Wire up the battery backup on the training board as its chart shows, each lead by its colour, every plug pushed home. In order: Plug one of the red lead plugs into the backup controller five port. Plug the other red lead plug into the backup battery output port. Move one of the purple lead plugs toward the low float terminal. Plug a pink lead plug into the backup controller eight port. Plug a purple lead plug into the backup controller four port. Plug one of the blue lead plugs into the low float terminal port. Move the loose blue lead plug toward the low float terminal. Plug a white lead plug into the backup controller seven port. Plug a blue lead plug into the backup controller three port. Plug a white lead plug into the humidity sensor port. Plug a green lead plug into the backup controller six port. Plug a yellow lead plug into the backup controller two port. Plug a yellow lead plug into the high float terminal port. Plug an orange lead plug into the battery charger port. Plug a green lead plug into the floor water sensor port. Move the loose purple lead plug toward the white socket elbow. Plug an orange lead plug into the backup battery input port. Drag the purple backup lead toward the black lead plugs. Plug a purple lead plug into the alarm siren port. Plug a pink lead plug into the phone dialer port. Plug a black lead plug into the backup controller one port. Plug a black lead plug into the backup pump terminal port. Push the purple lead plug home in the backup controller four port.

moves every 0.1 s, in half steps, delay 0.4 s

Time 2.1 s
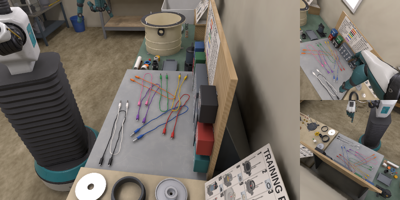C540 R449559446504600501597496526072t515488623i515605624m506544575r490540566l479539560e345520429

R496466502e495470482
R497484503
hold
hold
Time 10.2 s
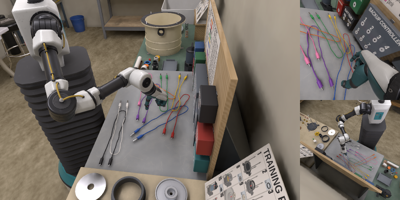C540 R502671441483598505591514539046t515504623i516586622m506544575r490540566l479539560e417619391

R525524399506544481500t498502497i499500500m500500499r500499500
R514530417507534483500t500500498i500501499m501500500
R506538454508520488500t500499498i500502500m500500501
R502536489l500500501
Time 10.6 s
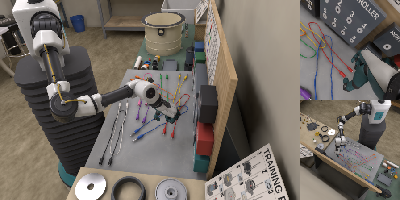C540 R514677421491599508600509498038t516510615i515582614m506544575r490540566l479539560e417622393

R502522507r500501500
hold
hold
hold
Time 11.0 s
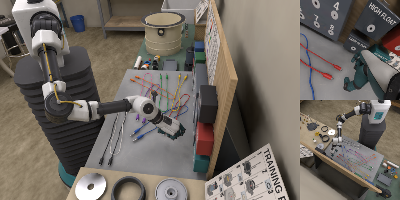C540 R518684407503599515598501478036t515512613i515582613m506544574r490540566l479539559e414619390

hold
hold
R499494504
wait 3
R501500508t502511494i502488494
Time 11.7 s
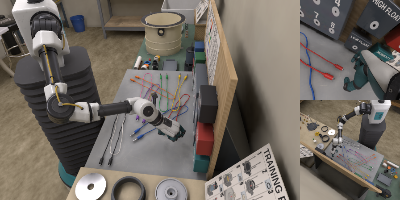C540 R518687408503599514598500478036t515511612i515582613m506544575r490540566l479539560e414624393

R502502515500502500500t502512494
R506508521i501490495
R506510521t500503498i500495499
R506514521498502499500i500497500
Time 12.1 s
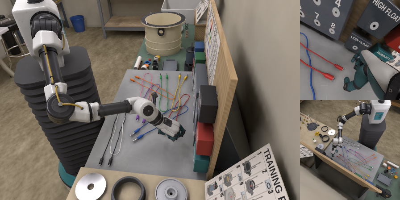C540 R518686408503599514598500478036t515512612i515582613m506544575r490540566l479539560e414623392

R504518520
R506520521t501503500
R507520519i501496499m500500499r500500499l500500499
R506520511i500499500r499500500
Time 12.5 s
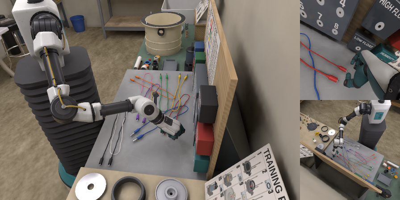C540 R519688412503599514597500477018t517523606i517569608m506544575r490540566l479539560e414629397

R507518504t500503499i501496499r500500499
R508514499500502500500t500501500i500502500r500500501
R510508501m500500501
R508506499
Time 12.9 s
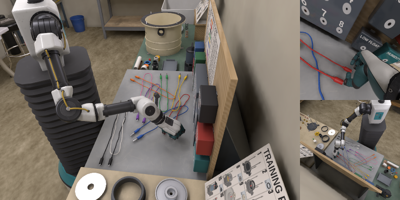C540 R521693415504599514597500476014t517526606i518566607m506544574r490540566l478539560e415635403

R508506499t500499500
R506506500
R502504501r500500499
R499500502
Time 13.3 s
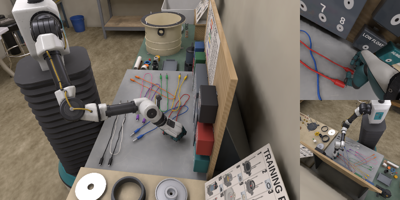C540 R522696415504599514597500476013t517527606i518568607m506544574r490540567l478539559e416638407

hold
hold
R499502502t500500501
R499504502
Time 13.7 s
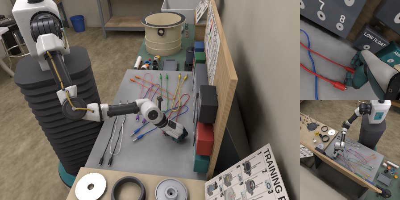C540 R524698415504599514597500476014t517526606i518568607m506544575r490540566l478539559e418639409

hold
hold
Rt500504501i500496501
hold
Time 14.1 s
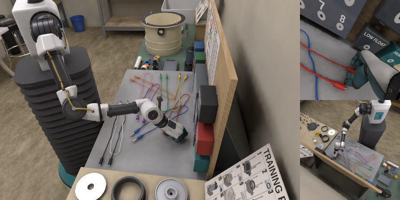C540 R524698415504599514597500476014t517526606i518568607m506544575r490540566l478539559e418639409

Ri500495500
Rt500503500i500495500
Ri500495500
Rt500498500i501495500
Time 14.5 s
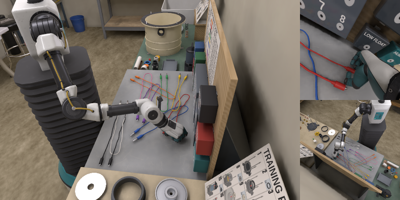C540 R524698415504599514597500476012t517527606i518566608m506544575r490540566l478539559e418639410

Ri501495500
Ri501495500
Ri500496501
Rt500498501i500496501
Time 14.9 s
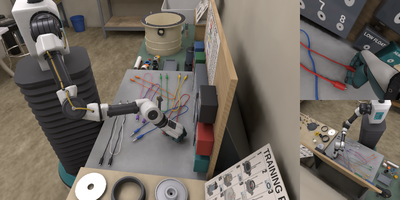C540 R524698415504599514597500476006t517531606i518561608m506544575r490540566l478539559e418639410

Rt500503499i500497498m500500499
Rt501514495i502490493m500500497r500500498l501500498
Rt503522490i504483487r500500497
Rt503522489i505481486m500500497r500500497l501501497
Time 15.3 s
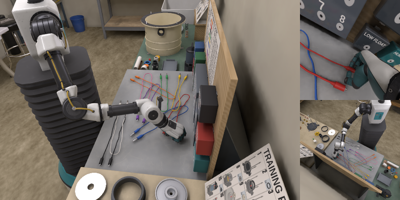C540 R524698415504599514597499476006t517529606i519556608m506544575r490540566l478539559e418639410

Rt503522488i505478485m500500497r500500497
Rm500500497r500500497l500500498
Rm500500497r500500497l500500498
Rt503521487m500500497r500500497l500500498
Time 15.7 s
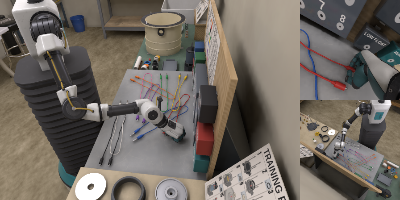C540 R524698415504599514597500476001t518533605i519555607m506544572r490540564l479539557e418640410

hold
R494488500500498500500m500500497r500501497l500501498
R487462499500494500500
R484438497498484499500t502519488m500500497l500501498
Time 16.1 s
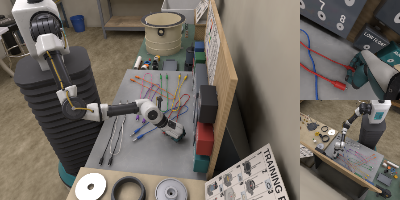C540 R523698415504599514597499476000t518534606i519555607m506544568r490540560l479540554e418639410

R481428491497468500500t501515491i504480486m500501498r499501498
R486444488497458503500t502517489i505479484m500501498l500501499
R496466486497458503500t502519487i505477481m500501499r500501499
R502490486499462502500t503520486i506476480r500502500
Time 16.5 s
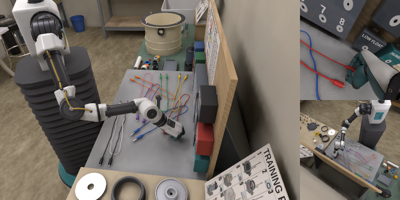C540 R522694415504599514598499478000t518535606i519556609m506544565r490541557l478541552e416637406

R505502486499466502500t502519488i505477482
R503508487500468503500t502516490i505479484
R501510490500470503500t502517490
R498510490502468501500t501513492i504482487m500500499r500500499
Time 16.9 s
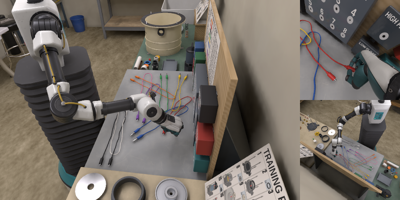C540 R520685412499599512600500505001t517535606i519556608m506545563r490542556l478542551e417624394

R495508493502468501500t501509495i503485491m500501499l500501499
R491502495502466501500l500500499
R487498497502462501500t501508495i503486491
R485494492502458501500m500499501
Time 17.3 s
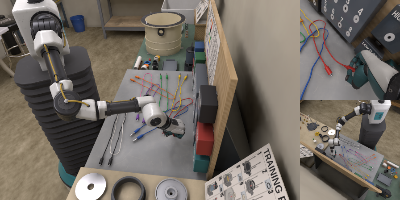C540 R521688409495599512595502530001t518535606i518556608m506545562r490543556l478542551e422622394

R484492491503456500500l501500501
R484494491503456500500
R485500490501456498500
R488510489500458497500
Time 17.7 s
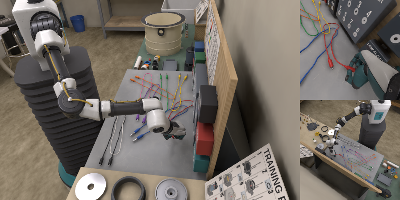C540 R519689407491599511586502551002t518534606i518556609m506546562r490543555l478542550e425621395

R489524488498464499500
R491534492498474499500
R494536500500486500500t500509495i503485490
R496528502i503486490
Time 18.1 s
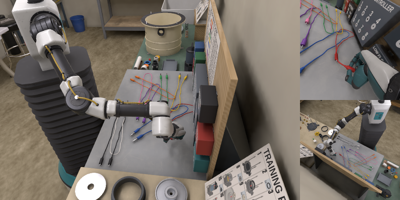C540 R516689405489599510567500575001t518534606i518556609m506545562r490543555l478542551e432621399

R495512503t500508496i503486491
hold
hold
hold
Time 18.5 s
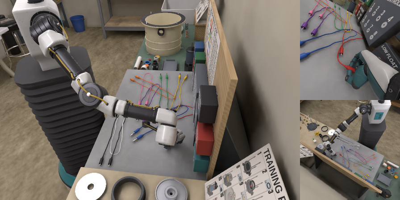C540 R515696403488599508554499584001t518534606i519556609m506545562r490543555l478542551e441622408

hold
hold
R495492503
hold
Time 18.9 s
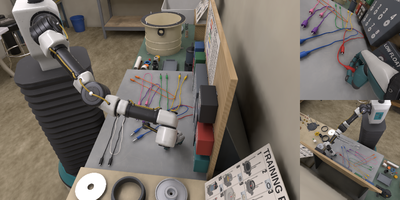C540 R515697403488599508554500584002t518533606i518556609m506545562r490543555l478542551e443622410

hold
hold
hold
hold
Rt500508496i503488492
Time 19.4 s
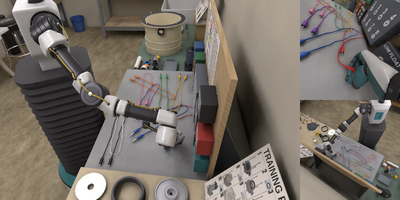C540 R515697403488599508554500584002t518533606i518556609m506545562r490543555l478542551e442623409

Rt500504498i501494497
Rt500499500i500501500
Rt500497500i500502500
Rt500495500i500504499
Rt499487499i499514498m500499504r500499502l500499501
Rt497481505i496527503m500498507r500498506l501498505
Rt498485506i497521505m500498507r500498504l500498504
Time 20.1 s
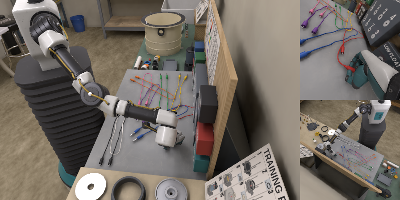C540 R515697403488599508554500584003t518533607i518557609m506545562r490543555l478542551e442622409

Ri498510504m500500506r500499507l501498504
Rt497495503i499502502m500501505r500499505l500499504
Rt497495502i500501501r500499505
R494500500t497494502i500501501r500500502l500500503
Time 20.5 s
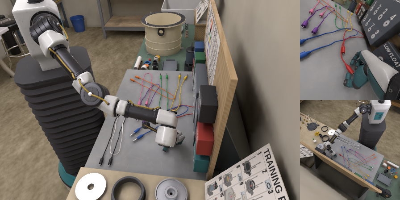C540 R515697403488599508554500584023t517520608i517572609m506543566r490542558l478541552e442622409

R494500500m500500501
R494498500t498493501
R494494500t499493501i500499500
R493482499500504500500
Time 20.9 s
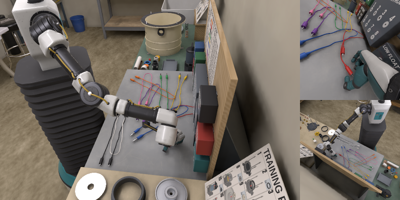C540 R515696403488599508554500584033t515515612i515582613m506543573r490540565l478539558e442622409

R490466499500508500500
R491454498498518499500t501502499
R494448500498530499500t501504499
R497454503499538502500
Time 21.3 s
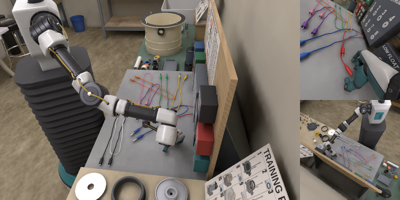C540 R515696403488599507554500584038t513510613i515583614m506543574r490540566l478539559e442622409

R500462506499542504500t501502500
R506472505499544504500
R508478507499544504500
R508482507497542503500
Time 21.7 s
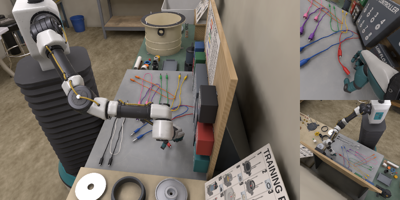C540 R515688402489599508564501577038t514509613i515582614m506543574r490540566l478539559e432619398

R508484507497540503500
R508488507499540504500
R508490507499542504500
R508492507499542504500
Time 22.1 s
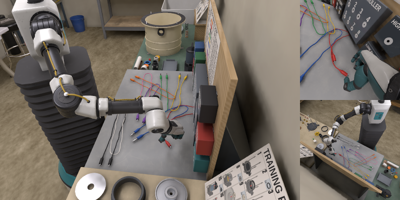C540 R516683403489599510584504554036t515511613i515582614m506543574r490540566l478539559e425613390

R506492508499542504500
R506492508500544506500
R506492511500546506500
R506492511499552504500
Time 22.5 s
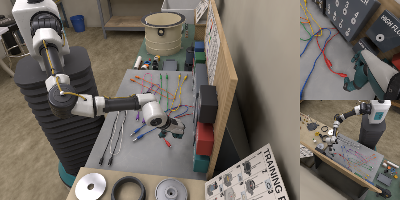C540 R517681404489599512596507528036t515512613i515582614m506543574r490540566l478539559e422611388

R505492512499554504500
R504490514500558503500
R502488515500562503500
R500488516502566501500
